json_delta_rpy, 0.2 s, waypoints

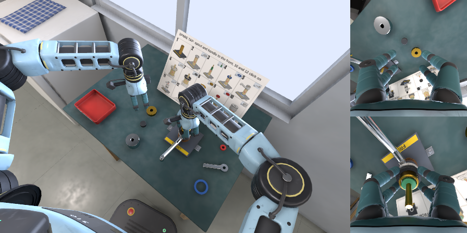R 511 -27 92, 0 0 -100, 70 72 0, 33, tips 19 -24 130, 19 25 131, -19 25 131, -19 -25 131. L 505 174 170, -1 0 -100, 74 68 -1, 49, tips 18 33 131, 19 -32 131, -19 -32 131, -19 32 131. Base. Camera 193 -96 757, 46 17 -87, 43 -90 5

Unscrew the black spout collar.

{"right": {"position": {"x": -0.4, "y": -0.7, "z": 0.4}, "rotation": {"roll": -0.1, "pitch": 0.0, "yaw": -13.1}, "grip": 0.31, "thumb": {"thumb_x": 0.0, "thumb_y": -2.1, "thumb_z": 0.0}, "index": {"index_x": 0.0, "index_y": 2.1, "index_z": 0.0}, "middle": {"middle_x": 0.0, "middle_y": 2.1, "middle_z": 0.0}, "ring": {"ring_x": 0.0, "ring_y": -2.0, "ring_z": 0.0}}, "left": {"position": {"x": -0.1, "y": -0.2, "z": 0.1}, "thumb": {"thumb_x": 0.0, "thumb_y": 0.2, "thumb_z": 0.0}, "index": {"index_x": 0.0, "index_y": -0.2, "index_z": 0.0}, "middle": {"middle_x": 0.0, "middle_y": -0.5, "middle_z": 0.0}, "ring": {"ring_x": 0.0, "ring_y": 1.2, "ring_z": 0.0}}, "base": {"forward": -0.2, "left": -0.1, "turn_left": 0.0}}
